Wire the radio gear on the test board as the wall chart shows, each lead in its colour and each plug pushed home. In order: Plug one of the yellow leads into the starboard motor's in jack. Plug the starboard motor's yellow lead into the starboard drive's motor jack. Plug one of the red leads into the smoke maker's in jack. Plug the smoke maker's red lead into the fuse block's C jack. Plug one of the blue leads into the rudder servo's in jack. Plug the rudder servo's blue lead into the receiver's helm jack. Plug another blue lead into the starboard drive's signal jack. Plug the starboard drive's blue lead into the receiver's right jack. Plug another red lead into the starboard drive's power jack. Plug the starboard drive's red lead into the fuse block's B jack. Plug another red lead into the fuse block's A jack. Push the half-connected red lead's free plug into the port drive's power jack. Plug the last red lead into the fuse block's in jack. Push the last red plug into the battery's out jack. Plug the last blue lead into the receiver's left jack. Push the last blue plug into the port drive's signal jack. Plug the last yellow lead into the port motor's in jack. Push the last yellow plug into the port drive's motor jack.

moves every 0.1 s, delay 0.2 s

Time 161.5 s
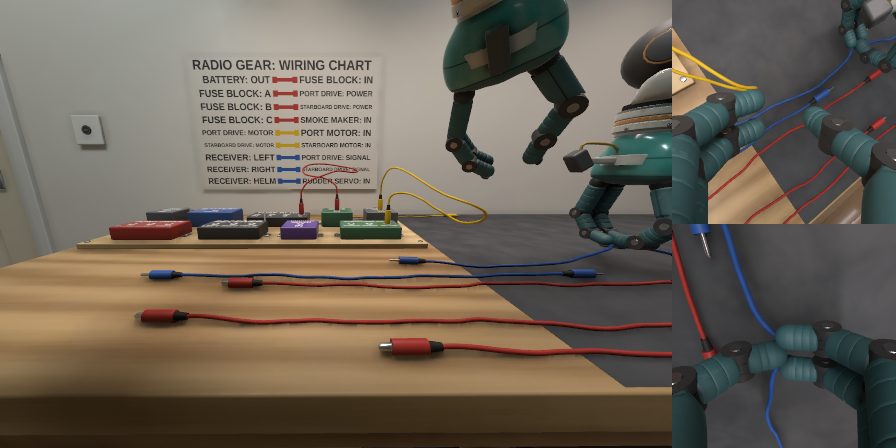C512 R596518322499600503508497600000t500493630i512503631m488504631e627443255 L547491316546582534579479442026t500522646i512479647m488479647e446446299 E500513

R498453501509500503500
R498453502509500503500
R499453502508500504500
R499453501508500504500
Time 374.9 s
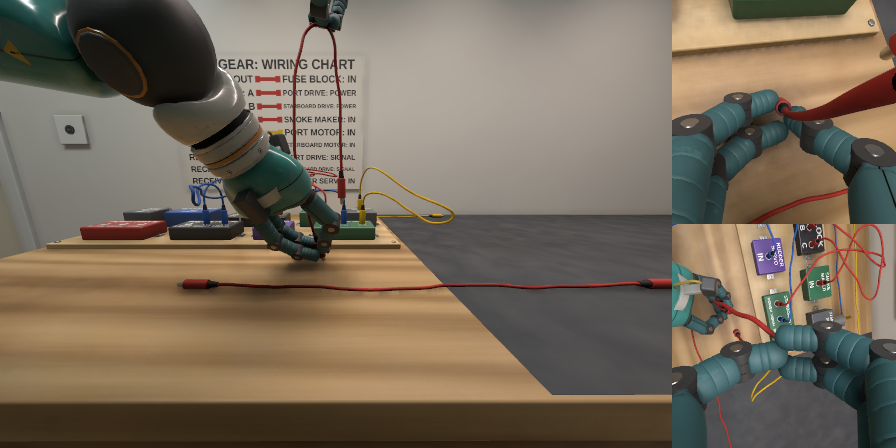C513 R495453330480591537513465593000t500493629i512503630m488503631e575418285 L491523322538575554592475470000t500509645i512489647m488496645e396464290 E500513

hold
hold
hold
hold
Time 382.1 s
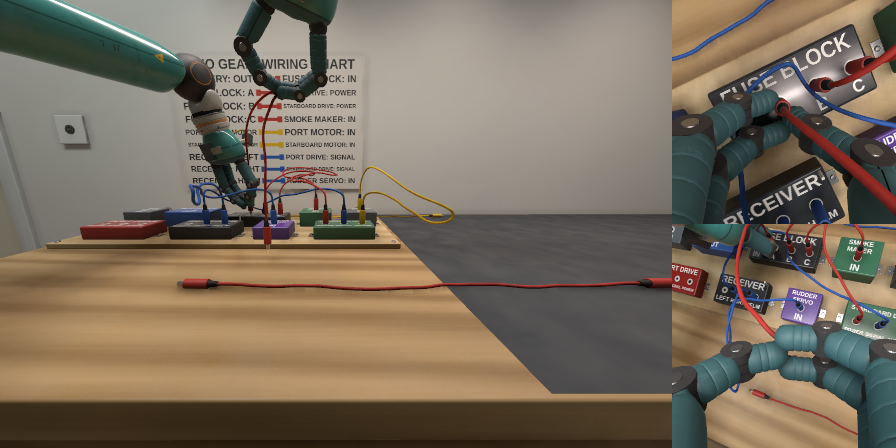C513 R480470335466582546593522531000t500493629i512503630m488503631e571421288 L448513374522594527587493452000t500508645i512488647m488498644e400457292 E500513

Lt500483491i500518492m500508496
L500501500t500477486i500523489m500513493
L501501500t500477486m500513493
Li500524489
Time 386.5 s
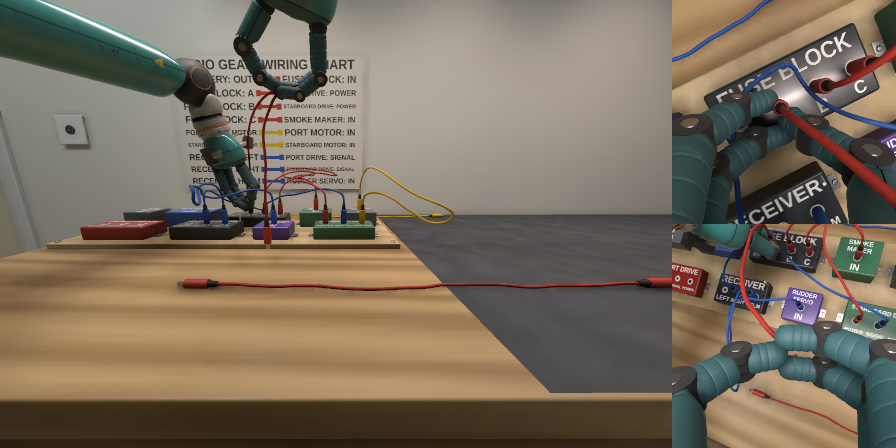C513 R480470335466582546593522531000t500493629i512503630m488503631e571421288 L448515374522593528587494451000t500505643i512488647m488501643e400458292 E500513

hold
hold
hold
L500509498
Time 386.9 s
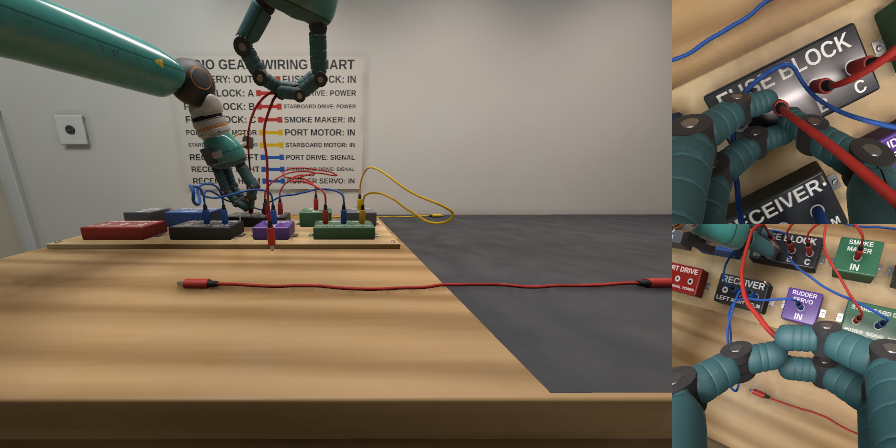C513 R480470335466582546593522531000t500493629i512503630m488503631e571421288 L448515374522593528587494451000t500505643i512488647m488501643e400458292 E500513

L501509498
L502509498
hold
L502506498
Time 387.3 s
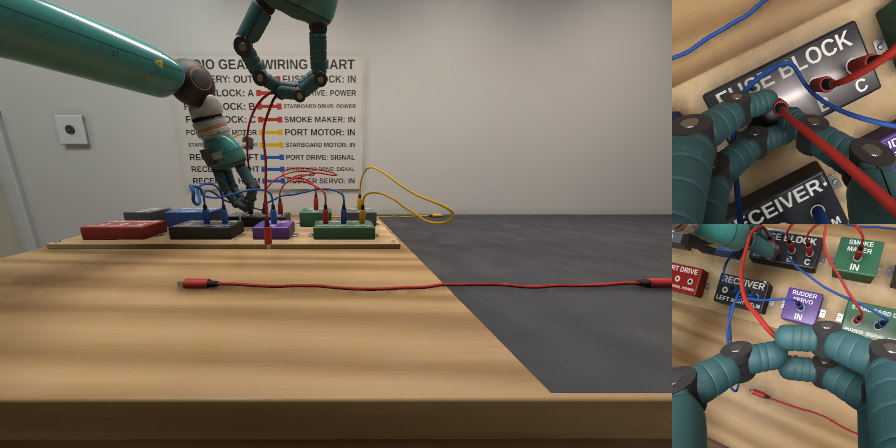C513 R480470335466582546593522531000t500493629i512503630m488503631e571421288 L448515374522593528587494451000t500505643i512488648m488501643e400458292 E500513

hold
L501506498
L500506498
hold
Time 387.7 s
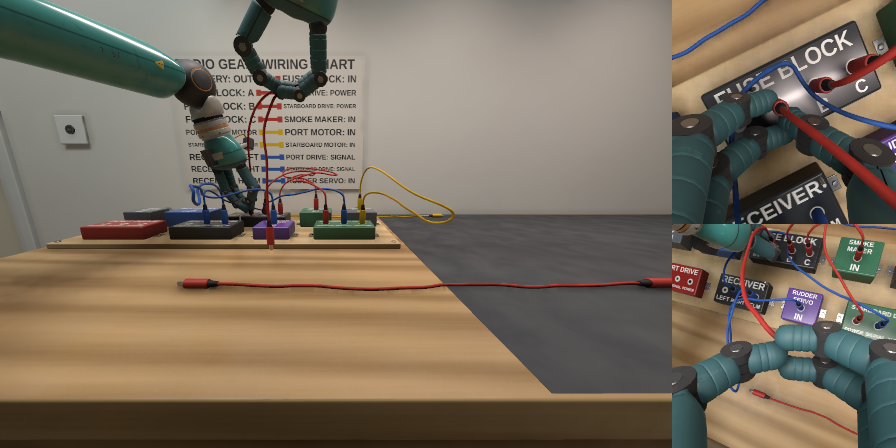C513 R480470335466582546593522531000t500493629i512503630m488503631e571421288 L448515374522593528587494451000t500505643i512488648m488501643e400458292 E500513

L499506499
hold
hold
hold
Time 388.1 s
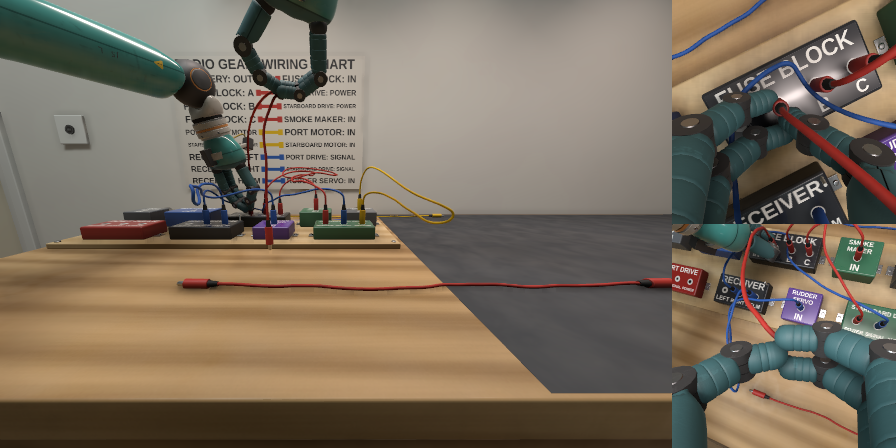C513 R480470335466582546593522531000t500493629i512503630m488503631e571421288 L448516374522593528587494451000t500505643i512488648m488501643e399458292 E500513

hold
hold
hold
hold
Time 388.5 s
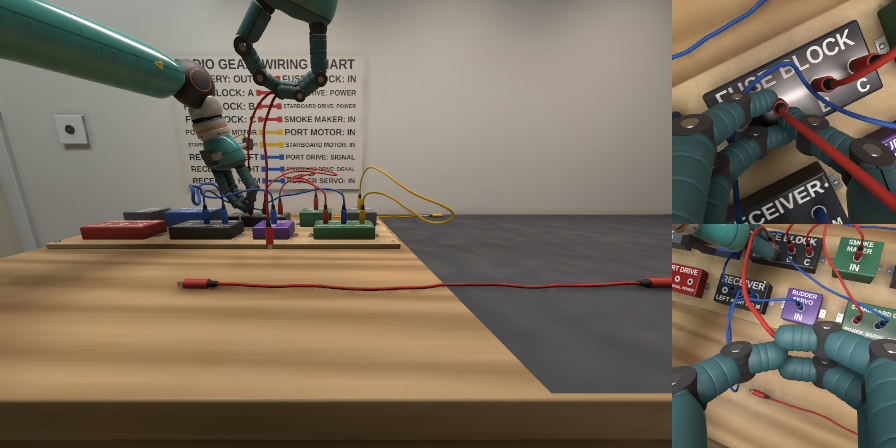C513 R480470335466582546593522531000t500493629i512503630m488503631e571421288 L448516374522593528587494451000t500505643i512488648m488501643e399458292 E500513

L500507498
hold
hold
hold
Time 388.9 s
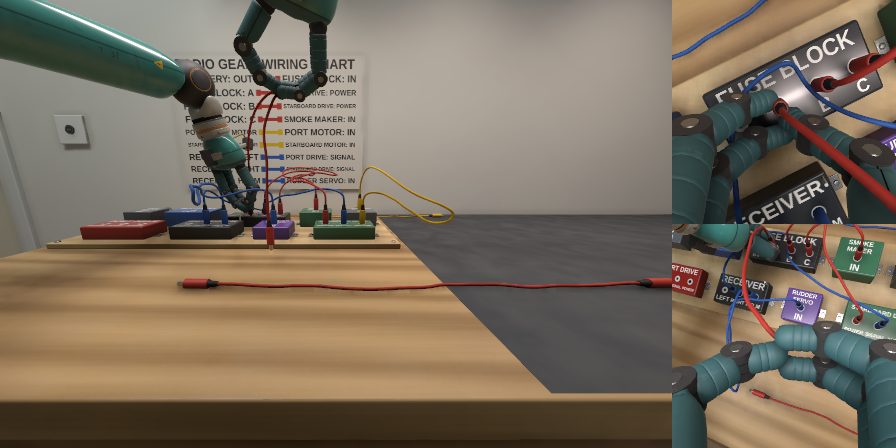C513 R480470335466582546593522531000t500493629i512503630m488503631e571421288 L448516374522593528587494451000t500505643i512488648m488501643e399458292 E500513

hold
hold
L500505498
L500502498
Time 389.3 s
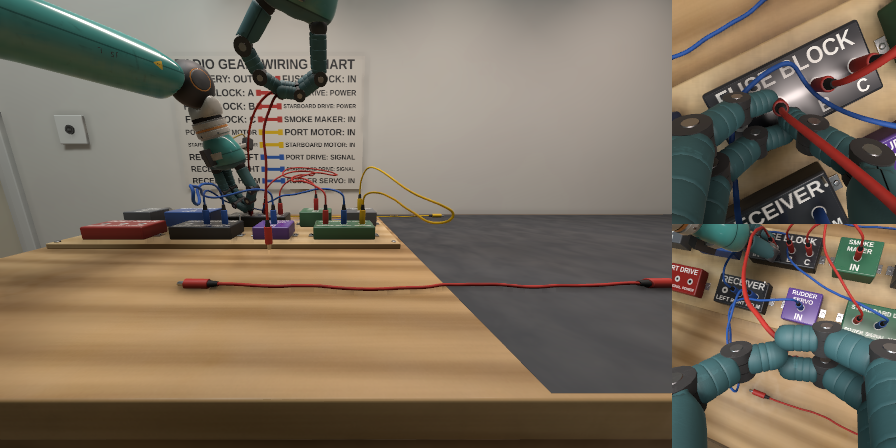C513 R480470335466582546593522531000t500493629i512503630m488503631e571421288 L448516374522593528587494451000t500505643i512488648m488501643e399458292 E500513

L501500498
L501498499
L501497499
hold
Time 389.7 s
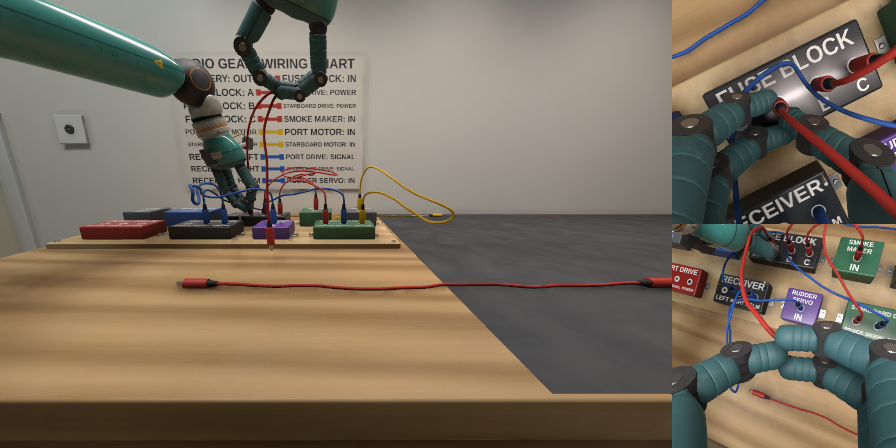C513 R480470335466582546593522531000t500493629i512503630m488503631e571421288 L448515374522594528587494451000t500505643i512488648m488501643e400458292 E500513

hold
hold
hold
Lt500481489i500523489m500509495
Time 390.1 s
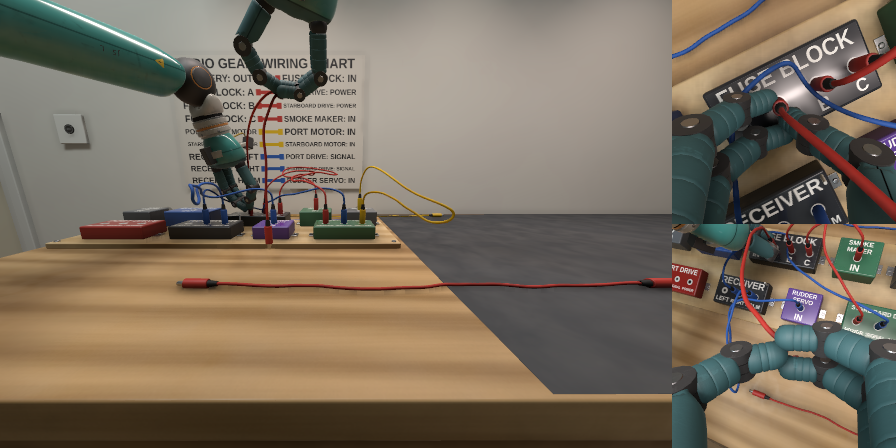C513 R480470335466582546593522531000t500493629i512503630m488503631e571421288 L448515374522594527587494451000t500505643i512488648m488501643e400458292 E500513

L501499498t500491495i500514493m500499499
Lt500507500i500500497m500487502
Lt500514502i500494499m500482504
Lt500516502i500493499m500484503
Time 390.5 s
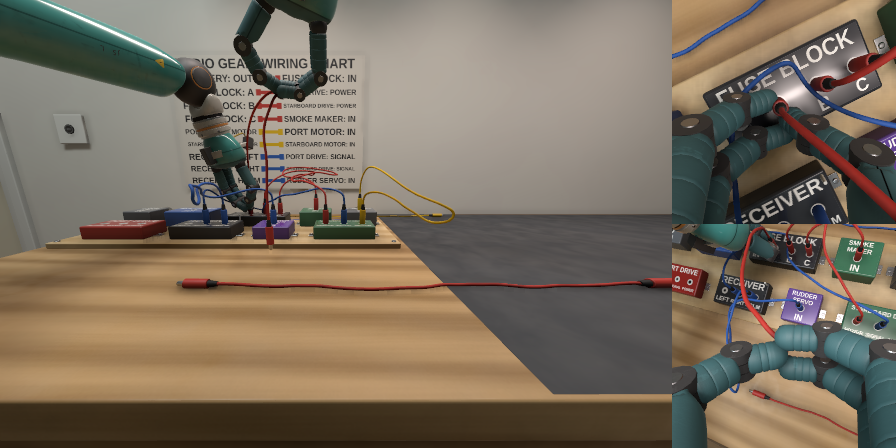C513 R480470335466582546593522531000t500493629i512503630m488503631e571421288 L448515373522594527587494451000t500505643i512487648m488500643e400458292 E500513

Li500494500m500490502
Lt500504501i500497500m500495501
Li500499500
Lt500499500i500501500
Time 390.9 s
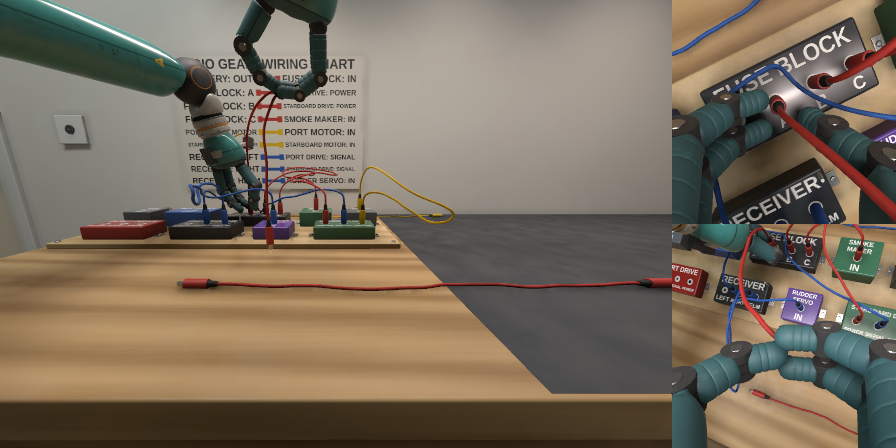C513 R480470335466582546593522531000t500493629i512503630m488503631e571421288 L448515373522594527587494451021t500520645i512481646m488483646e400458292 E500513

hold
hold
L499500500
L498500499
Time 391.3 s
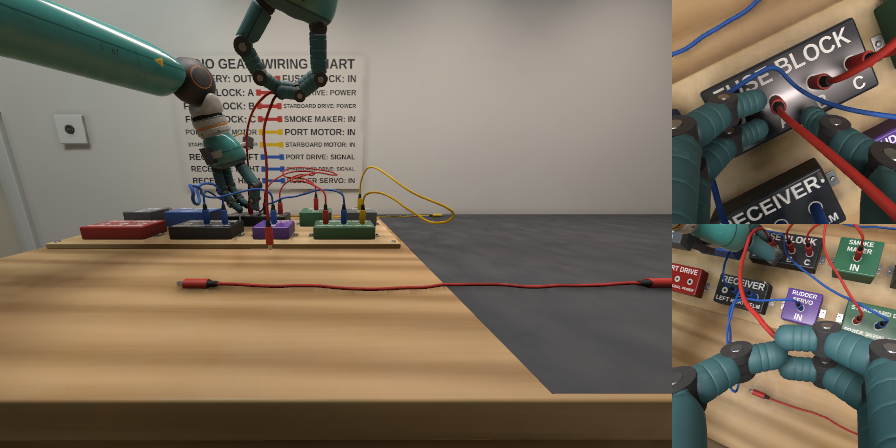C513 R480470335466582546593522531000t500493629i512503630m488503631e571421288 L448515373522594527587493451022t500520646i512480646m488481647e400458292 E500513

L498498496
L497494493
L494490489
L492487485
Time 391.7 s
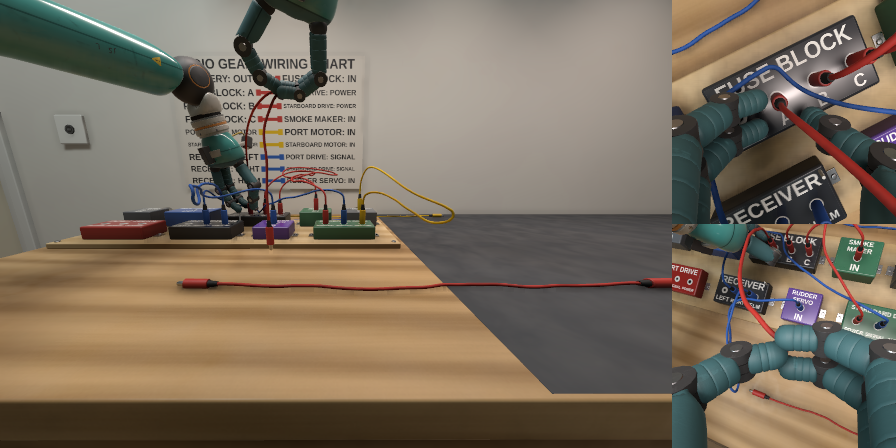C513 R480470335466582546593522531000t500493629i512503630m488503631e571421288 L448515373522594527587493451022t500520645i512481646m488481647e399458292 E500513

L490485482
L491487483
L495493491
hold
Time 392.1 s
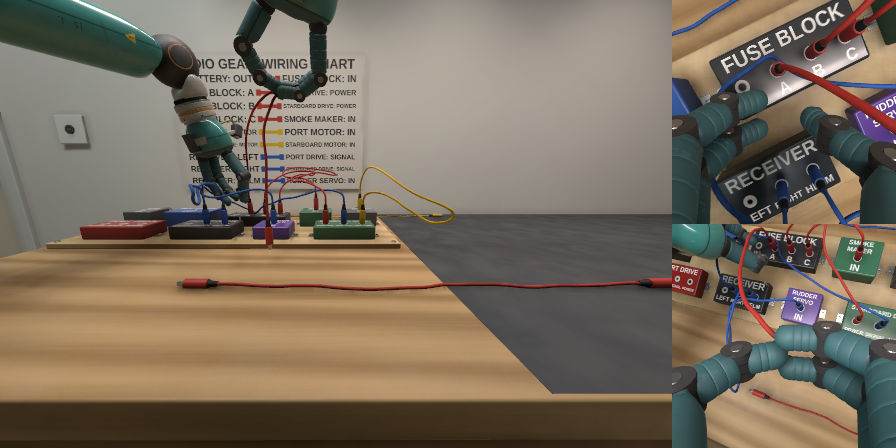C513 R480470335465582546593522531000t500493629i512503630m488503631e571421288 L444509366522594527587494451022t500520645i512481646m488481647e393454287 E500513

hold
hold
L494485499501500499500t500502500i500498500m500498500
L488471497501501497500
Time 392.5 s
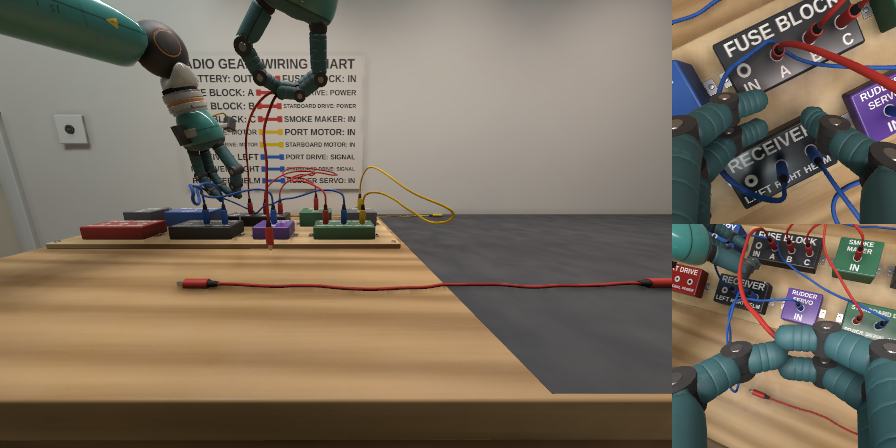C513 R480470335466582546593522531000t500493629i512503630m488503631e571421288 L443507364522594527587493451022t500520645i512481646m488481647e390454285 E500513

R500501500 L487468492501501496500
R499503500 L491475487502501496500
R499505500 L497484479502501497500e483490480
R498506499 L502493472501501497500
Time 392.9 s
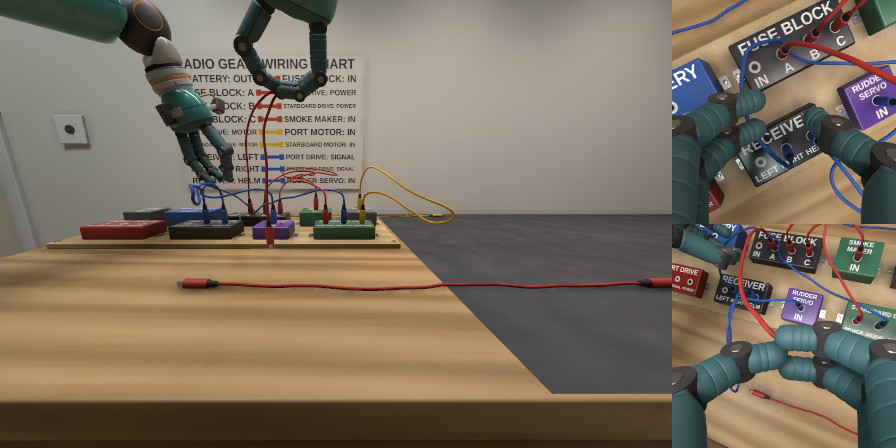C513 R480471335465582546593522531000t500493629i512503630m488503631e571421288 L439498362526592528586491450025t500522646i512479647m488480647e387451282 E500513

R498506499 L506498466501501496500
R497506500 L508501464501501496500
R495506500 L509503463501501496500
R493504500 L509503463501501496500
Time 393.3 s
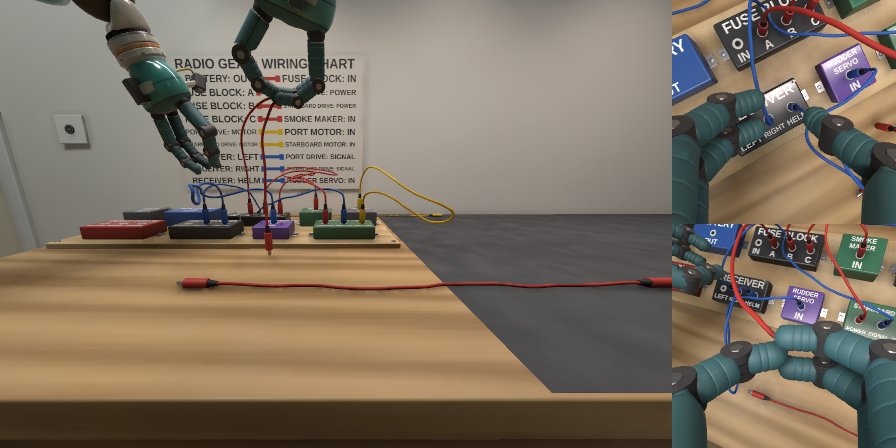C513 R479473335466582546593522531000t500493629i512503630m488503631e570421288 L440493351531590530585488449026t500522646i512479647m488479647e379448273 E500513

R491503500 L508503463501501497500
R489502499 L508503463501502497500
R489502498 L509503464501502496500
R489501499 L510505466501501496500
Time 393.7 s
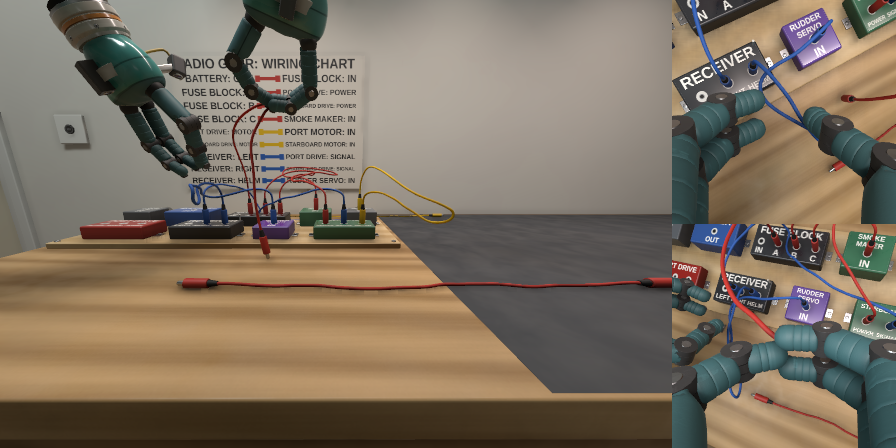C513 R476475335466582546593522531000t500493629i512503630m488503631e567422289 L444494334536588532584485448026t500522646i512479647m488479647e372447262 E500513

R490501499 L511510473501501496500
R491501500 L513516481501501496500
R494501500 L515524491501502496500e500503502
L516527498501502496500
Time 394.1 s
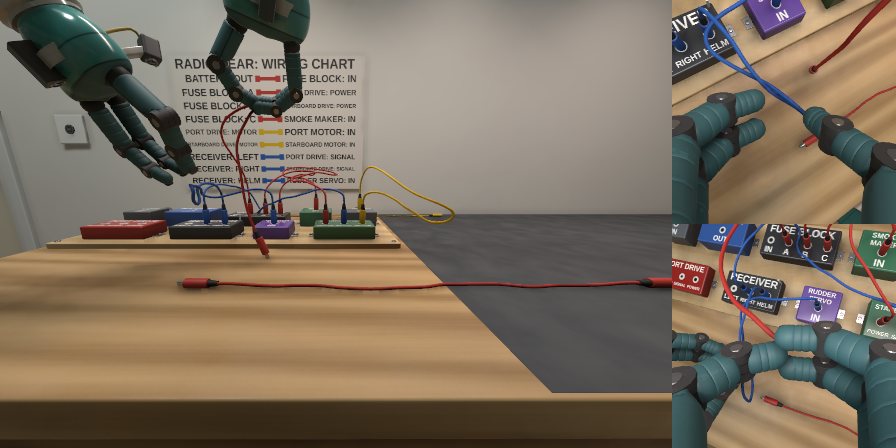C513 R471475334466582546593522531000t500493629i512503630m488503631e563423290 L449496320541585534582482446026t500522646i512479647m488479647e367447253 E500513

L511518500
hold
L500500500
hold
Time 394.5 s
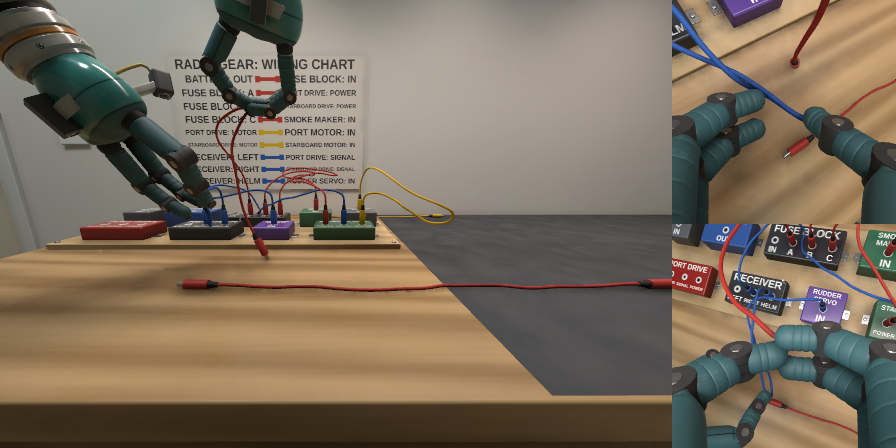C513 R470476334466582546593522531000t500493629i512503630m488503631e561423290 L455506318546582534580479444026t500522646i512479647m488479647e368449255 E500513

L500501501500501500500
L503507501500506498500
L506513501500512495500
L507516501500514494500
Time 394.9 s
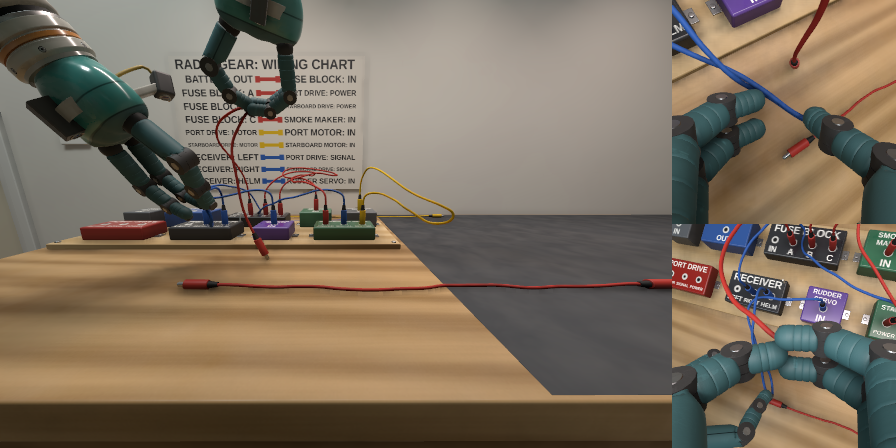C513 R470476334466582546593522531000t500493629i512503630m488503631e561423290 L455507318546582534580479443026t500522646i512479647m488479647e368449255 E500513

L507515502501514494500
L508513504501512494500
L509511506500509495500
L509508508500505498500
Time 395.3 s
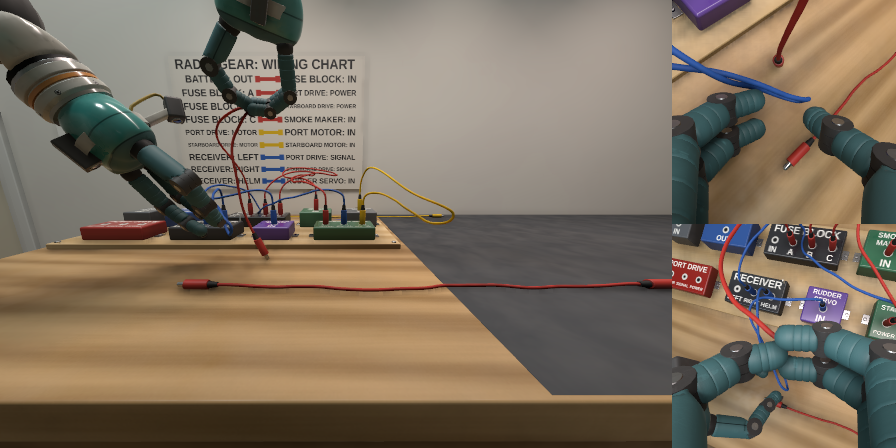C513 R470476334466582546593522531000t500493629i512503630m488503631e562423290 L457512318556579525567474431026t500522646i512479647m488479647e368453257 E500513

L509506510
L509505511
L509505510500500500500
L506503507
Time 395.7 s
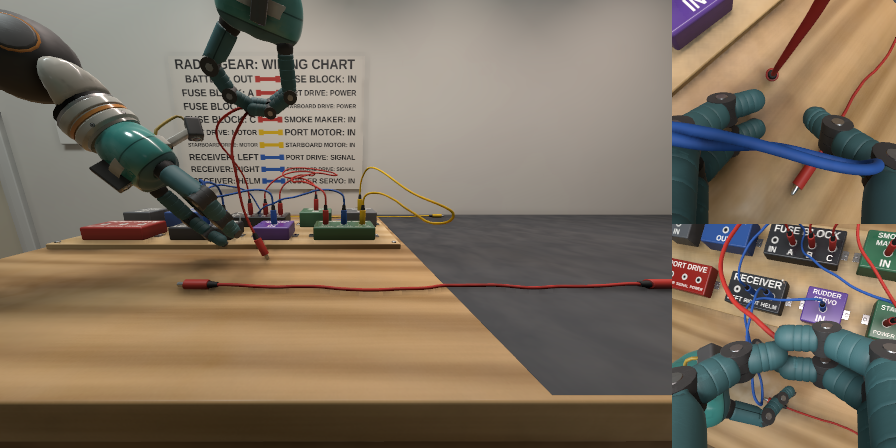C513 R470476334466582546593522531000t500493629i512503630m488503631e562423290 L462517321563575519558471424026t500522646i512479647m488479647e370457263 E500513

hold
hold
hold
L502502502
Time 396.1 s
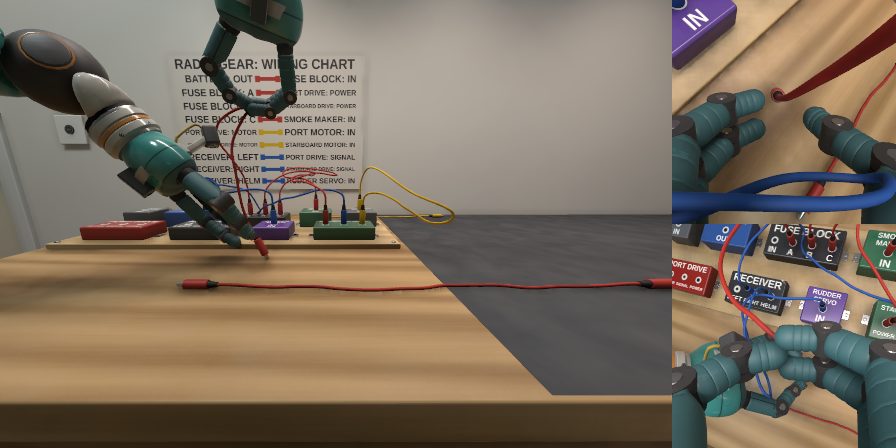C513 R470476334466582546593522531000t500493629i512503630m488503631e561423290 L464518324563575518557471424026t500522646i512479647m488479647e372459266 E500513

L505505504e505499507
L506507504
L506507503
R500500500 L504507501
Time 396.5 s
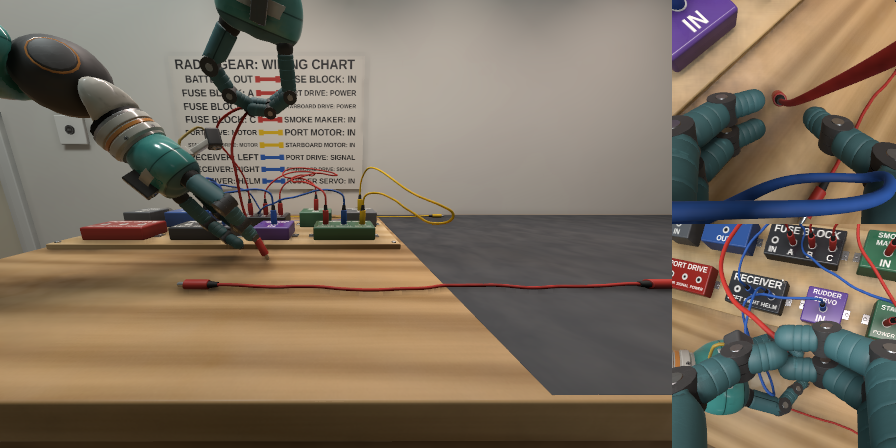C513 R470476334466582546593522531000t500493629i512503630m488503631e561423290 L465519325563575519558471424026t500522646i512479647m488479647e373459268 E500513

L503507500
hold
hold
hold
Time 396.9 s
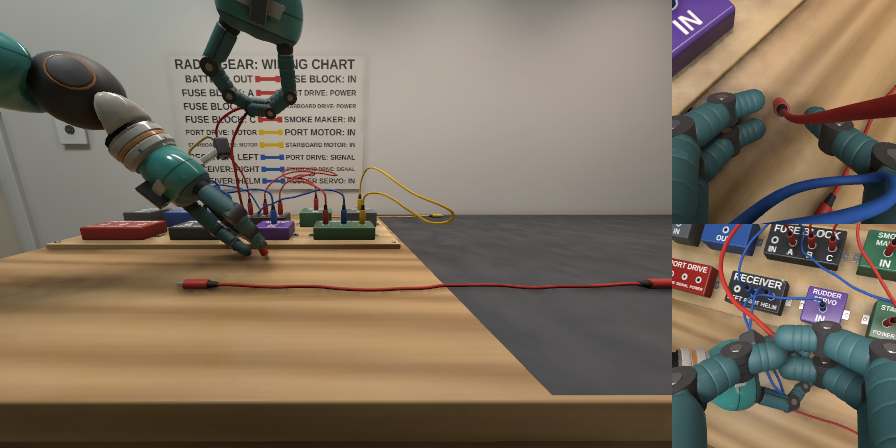C513 R470476334466582546593522531000t500493629i512503630m488503631e561423290 L467522326563575519558471424026t500522646i512479647m488479647e374460270 E500513

L500500500t500495500i500505500m500505500
hold
Lt500495500i500505500m500505500
Lt500495500i500505500m500506500
Lt500495500i500505500m500506500
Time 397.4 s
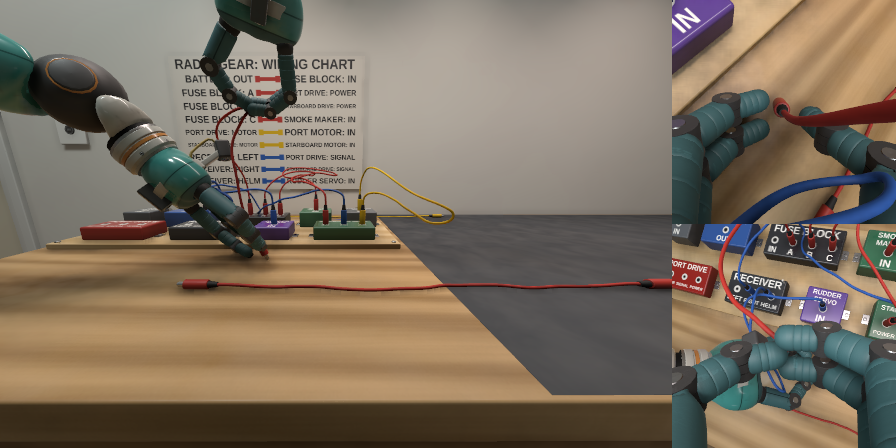C513 R470476334466582546593522531000t500493629i512503630m488503631e562423290 L468522326563575519558471424018t500518646i512483647m488483647e374460270 E500513

Lt500495500i500505500m500506500
Lt500495500i500505500m500506500
Lt500495500i500505500m500506500
Lt500499500i500501500m500506500
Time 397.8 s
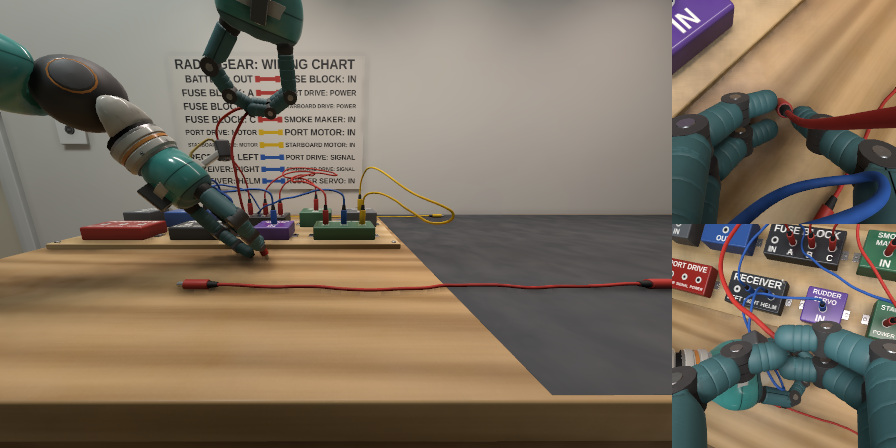C513 R470476334466582546593522531000t500493629i512503630m488503631e562423290 L468522326563575519558471424007t500513646i512488647m488489647e374460270 E500513

Lm500506500
Li500500499m500506499
Lt500496499i500504499m500502499
Lt500492497i500507498m500503498
